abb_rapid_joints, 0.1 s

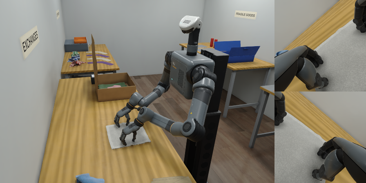R joints -2 28 -42 113 -9 -66 51, 466 -115 18, 1 2 -100, 100 1 1, 43, tips 16 15 124, 26 75 124, 6 74 124, -15 73 121. L joints 28 45 -75 114 0 -72 88, 462 72 18, 0 0 -100, -100 -2 0, 42, tips 16 -16 123, 26 -75 125, 6 -75 124, -15 -74 121. Torso joints 719. Base. Camera 691 1153 860, -23 -88 -41, -97 25 1
T_ROB_R: MoveAbsJ [-2.2,27.6,-42.2,113.3,-9.1,-66.0,51.4], vmax, fine, tool0;
T_ROB_R: g_MoveTo 42.9;
T_ROB_R: Set_thumb [15.9,15.1,123.5];
T_ROB_R: Set_index [26.1,74.7,124.4];
T_ROB_R: Set_middle [5.6,74.4,124.4];
T_ROB_R: Set_ring [-15.0,73.5,121.2];
T_ROB_L: MoveAbsJ [28.2,45.1,-75.1,113.9,0.1,-71.9,87.9], vmax, fine, tool0;
T_ROB_L: g_MoveTo 42.2;
T_ROB_L: Set_thumb [16.3,-15.9,123.5];
T_ROB_L: Set_index [26.1,-74.6,124.7];
T_ROB_L: Set_middle [5.6,-74.6,124.3];
T_ROB_L: Set_ring [-15.0,-74.0,120.9];
Set_torso [719.2];
Set_base [0.0,0.0,0.0];

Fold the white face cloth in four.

T_ROB_R: MoveAbsJ [-2.3,27.5,-42.2,112.5,-9.2,-65.4,51.6], vmax, fine, tool0;
T_ROB_R: g_MoveTo 24.9;
T_ROB_R: Set_thumb [16.5,19.3,123.5];
T_ROB_R: Set_index [26.1,71.5,124.4];
T_ROB_R: Set_middle [5.6,69.4,124.3];
T_ROB_R: Set_ring [-14.9,67.5,121.2];
T_ROB_L: MoveAbsJ [28.2,44.9,-75.3,113.2,0.4,-71.5,87.9], vmax, fine, tool0;
T_ROB_L: g_MoveTo 23.3;
T_ROB_L: Set_thumb [16.4,-20.6,123.4];
T_ROB_L: Set_index [26.1,-70.5,124.7];
T_ROB_L: Set_middle [5.6,-70.6,124.3];
T_ROB_L: Set_ring [-15.0,-68.9,120.9];
